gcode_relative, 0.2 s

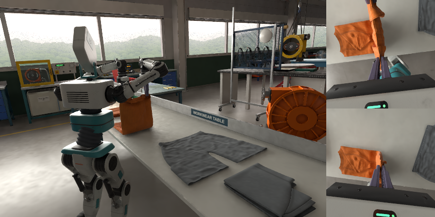R 417 -260 1108, 0 0 -100, -62 -79 0, 8. L 268 -142 1107, 1 1 -100, -62 -79 -1, 7. Base. Camera -1092 -955 1417, 91 34 -25, 33 -94 -5

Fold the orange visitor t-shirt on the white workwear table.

T1 G91 G1 X-1.6 Y-2.3 Z-0.4 A0.0 B0.0 C-0.2 S6.4
T2 G91 G1 X-0.3 Y-0.3 Z0.0 A0.0 B0.0 C-0.4 S6.3
